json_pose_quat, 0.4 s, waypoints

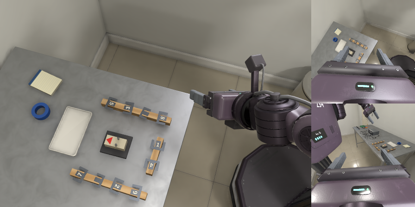R 340 -84 410, -27 94 -22, 96 29 5, 110. L 321 428 420, 68 -8 -73, -41 -86 -30, 86. Camera 129 712 1043, 36 -24 -90, -58 -81 -1
{"right": {"position": [0.340, -0.084, 0.410], "rotation": [0.490, -0.454, -0.635, -0.388], "gripper": 0.110}, "left": {"position": [0.321, 0.428, 0.420], "rotation": [0.061, -0.893, 0.256, -0.365], "gripper": 0.086}}

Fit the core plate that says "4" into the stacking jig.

{"right": {"position": [0.340, -0.083, 0.411], "rotation": [0.490, -0.453, -0.635, -0.389]}, "left": {"position": [0.457, 0.445, 0.361], "rotation": [0.163, -0.895, 0.133, -0.394], "gripper": 0.070}}
